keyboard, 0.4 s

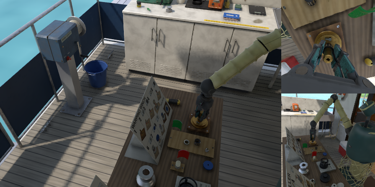R 366 1057 950, 0 100 0, -63 0 78, 28. Camera 1960, 0 68 74, 100 0 0

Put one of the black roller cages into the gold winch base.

> f4 x28
